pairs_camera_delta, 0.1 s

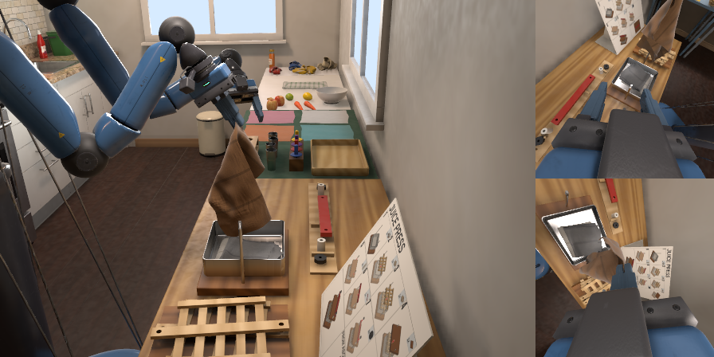R -69 -127 1071, 55 78 30, 83 -46 -31, 3. L -55 -171 1342, 27 83 -49, -95 15 -28, 61. Base. Camera 709, -3 -92 -40

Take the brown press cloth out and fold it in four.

R: position x=+8 y=-17 z=-10 rotation rx=-1.8 ry=-1.5 rz=-4.1 grip=-3 | L: position x=+0 y=+0 z=+0 | base forward=+0 left=+0 turn_left=+0.0
